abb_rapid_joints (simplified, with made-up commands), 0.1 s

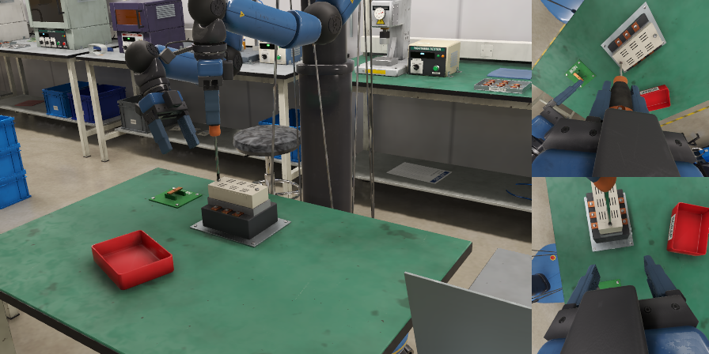R joints 18 5 103 32 -96 -81, 516 -234 166, 32 45 -83, 92 -37 15, 76. L joints -36 42 67 1 -107 144, 554 -134 245, 1 -3 -100, 95 31 0, 32. Torso joints 830. Base. Camera 1668 281 560, -90 -25 -36, -25 97 -5
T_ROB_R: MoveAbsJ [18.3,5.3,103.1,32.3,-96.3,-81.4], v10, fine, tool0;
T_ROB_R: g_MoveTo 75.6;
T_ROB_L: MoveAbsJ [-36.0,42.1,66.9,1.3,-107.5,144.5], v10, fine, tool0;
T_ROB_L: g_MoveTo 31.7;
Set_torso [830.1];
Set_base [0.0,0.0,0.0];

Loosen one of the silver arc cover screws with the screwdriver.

T_ROB_R: MoveAbsJ [18.2,5.3,103.1,32.3,-96.3,-81.3], v10, fine, tool0;
T_ROB_L: MoveAbsJ [-36.1,42.4,67.4,0.9,-108.4,141.5], v20, fine, tool0;
T_ROB_L: g_MoveTo 0.3;
Set_base [0.1,0.0,0.0];
